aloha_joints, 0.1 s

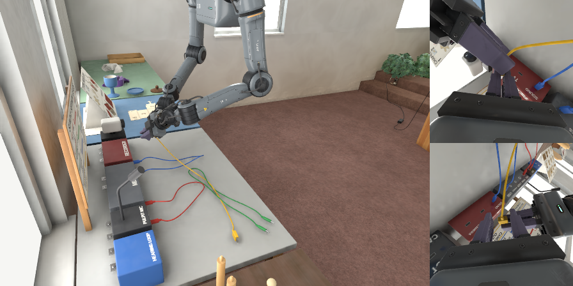R joints -6 12 -41 75 -13 6 44, 374 68 115, 55 76 -36, -42 62 66, 38. L joints -15 9 -7 92 -39 -24 54, 403 84 130, 50 -59 -63, 5 75 -66, 10. Torso joints 652. Base. Camera 534 1197 699, -34 -80 -49, -93 38 2
[-0.259, 0.152, -0.121, 1.597, -0.685, -0.422, 0.940, 0.10, -0.096, 0.206, -0.711, 1.317, -0.231, 0.104, 0.775, 0.40, 0.652, 0.000, 0.000, 0.000]

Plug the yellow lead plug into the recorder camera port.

[-0.258, 0.152, -0.121, 1.597, -0.686, -0.422, 0.941, 0.00, -0.096, 0.205, -0.711, 1.318, -0.232, 0.101, 0.776, 0.00, 0.652, 0.000, 0.000, 0.000]
